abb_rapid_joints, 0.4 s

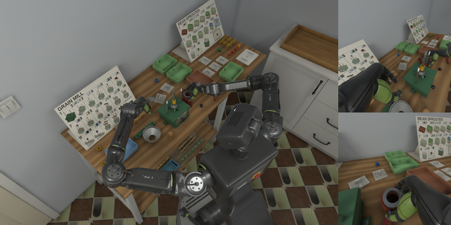R joints 92 51 -110 102 -140 38 -64, 591 -172 38, 23 54 -81, 92 -38 0, 43, tips 14 7 124, 15 85 125, 7 45 63, -10 43 56, -22 42 51. L joints 115 56 -104 103 106 -49 38, 510 146 210, -13 -44 -89, -96 28 0, 13, tips 15 -26 125, 16 -64 126, 6 -43 74, -10 -41 66, -22 -39 60. Torso joints 337. Base. Camera -218 490 1287, 49 -31 -81, -55 -83 -1
T_ROB_R: MoveAbsJ [92.1,50.8,-109.9,102.3,-140.0,38.4,-64.2], vmax, fine, tool0;
T_ROB_R: g_MoveTo 43.5;
T_ROB_R: Set_thumb [13.5,6.6,124.4];
T_ROB_R: Set_index [14.6,85.1,125.2];
T_ROB_R: Set_middle [6.6,45.1,62.8];
T_ROB_R: Set_ring [-9.8,42.8,56.0];
T_ROB_R: Set_little [-22.0,42.2,50.7];
T_ROB_L: MoveAbsJ [114.5,55.5,-104.1,102.8,106.2,-48.5,38.4], vmax, fine, tool0;
T_ROB_L: g_MoveTo 13.0;
T_ROB_L: Set_thumb [15.2,-25.5,124.8];
T_ROB_L: Set_index [15.6,-63.6,125.8];
T_ROB_L: Set_middle [6.0,-43.5,74.4];
T_ROB_L: Set_ring [-10.2,-40.6,66.1];
T_ROB_L: Set_little [-21.7,-38.8,59.7];
Set_torso [337.1];
Set_base [0.0,0.0,0.0];

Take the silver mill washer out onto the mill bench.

T_ROB_R: MoveAbsJ [92.6,51.1,-110.0,102.6,-139.5,38.6,-64.5], vmax, fine, tool0;
T_ROB_R: g_MoveTo 28.1;
T_ROB_R: Set_thumb [16.6,34.6,121.4];
T_ROB_R: Set_index [17.0,57.4,121.1];
T_ROB_R: Set_middle [6.6,45.2,62.7];
T_ROB_R: Set_ring [-10.0,42.6,55.9];
T_ROB_R: Set_little [-21.3,41.3,51.0];
T_ROB_L: MoveAbsJ [101.2,43.3,-100.0,90.4,116.7,-40.8,20.2], vmax, fine, tool0;
T_ROB_L: g_MoveTo 0.0;
T_ROB_L: Set_thumb [15.6,-38.9,121.2];
T_ROB_L: Set_index [17.2,-50.1,121.9];
T_ROB_L: Set_middle [6.0,-43.5,73.2];
T_ROB_L: Set_ring [-10.2,-40.6,64.9];
T_ROB_L: Set_little [-21.5,-38.8,58.6];
Set_torso [334.8];
Set_base [0.1,-0.1,0.0];
